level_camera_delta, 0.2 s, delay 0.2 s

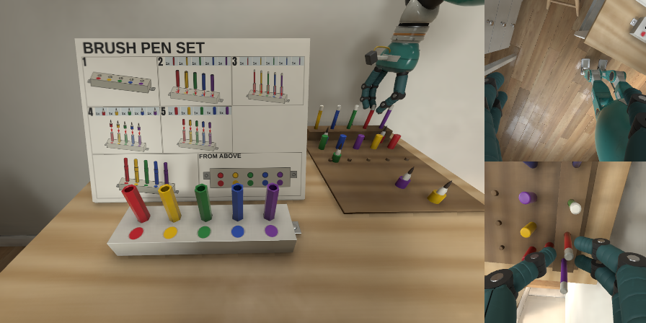R 374 169 491, -1 100 0, -18 -1 98, 19, tips 0 -19 146, 12 18 147, -12 18 147. L -410 -141 -45, 0 100 0, 91 -1 41, 126, tips 0 75 145, 12 -74 147, -12 -74 147. Base. Head -24 37. Camera 277, 0 60 80, 100 0 0

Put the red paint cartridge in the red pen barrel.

R501499500500500500486t500508500i500493500m500492500 L500500500 B500500500
